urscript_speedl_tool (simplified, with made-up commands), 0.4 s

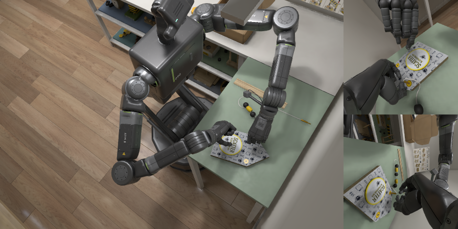R 58 1162 450, 59 79 -16, 27 0 96, 22, tips 15 21 124, 15 73 125, 6 43 74, -10 40 66, -21 39 60. L 161 1221 471, 0 100 0, 54 0 84, 4, tips 18 -33 107, 18 -61 108, 6 -43 74, -10 -40 66, -22 -39 59. Base. Camera 1283, -14 89 44, 99 16 0

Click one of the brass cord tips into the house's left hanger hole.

right: speedl(in_tool([0.000, 0.000, 0.000, 0.00, 0.00, 0.00]), a=5)
right: rq_move(196)
right: set_thumb([0.000, 0.000, 0.000])
right: set_index([0.000, 0.000, 0.000])
right: set_middle([0.000, 0.000, 0.000])
right: set_ring([0.000, 0.000, 0.000])
right: set_little([0.000, 0.000, 0.000])
left: speedl(in_tool([0.000, 0.000, 0.000, 0.00, 0.00, 0.00]), a=5)
left: rq_move(255)
left: set_thumb([0.000, -0.012, -0.002])
left: set_index([0.002, 0.020, -0.001])
left: set_middle([0.000, 0.000, 0.000])
left: set_ring([0.000, 0.000, 0.000])
left: set_little([0.000, 0.000, 0.000])
set_base([0.000, 0.000, 0.000])
